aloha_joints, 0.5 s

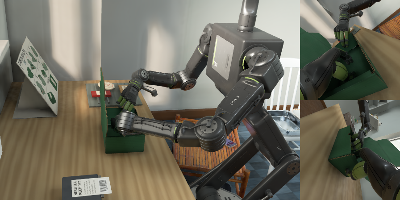R joints 8 28 -14 107 69 -53 -80, 481 -125 46, 59 21 -78, 8 95 31, 20, tips 15 33 123, 23 68 125, 7 68 125, -10 41 62, -22 40 56. L joints 53 28 -68 73 109 -54 -71, 491 19 26, 0 -31 -95, 2 95 -31, 30, tips 14 -22 125, 24 -67 125, 6 -67 125, -10 -40 66, -21 -39 60. Torso joints 393. Base. Camera 699 1161 739, -24 -87 -42, -97 23 7
[0.928, 0.493, -1.183, 1.280, 1.910, -0.948, -1.238, 0.31, 0.014, -0.022, 0.125, 0.024, -0.067, 0.125, 0.006, -0.067, 0.125, -0.010, -0.040, 0.066, -0.021, -0.039, 0.060, 0.139, 0.481, -0.253, 1.860, 1.199, -0.929, -1.388, 0.21, 0.015, 0.033, 0.123, 0.023, 0.068, 0.125, 0.007, 0.068, 0.125, -0.010, 0.041, 0.062, -0.022, 0.040, 0.056, 0.393, 0.000, 0.000, 0.000]

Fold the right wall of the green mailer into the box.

[0.925, 0.494, -1.182, 1.280, 1.912, -0.947, -1.242, 0.28, 0.014, -0.024, 0.125, 0.024, -0.067, 0.125, 0.006, -0.066, 0.125, -0.010, -0.040, 0.066, -0.021, -0.039, 0.060, 0.137, 0.481, -0.251, 1.860, 1.202, -0.929, -1.390, 0.02, 0.017, 0.048, 0.118, 0.023, 0.058, 0.123, 0.006, 0.058, 0.122, -0.010, 0.041, 0.061, -0.021, 0.040, 0.055, 0.393, 0.000, 0.000, 0.000]
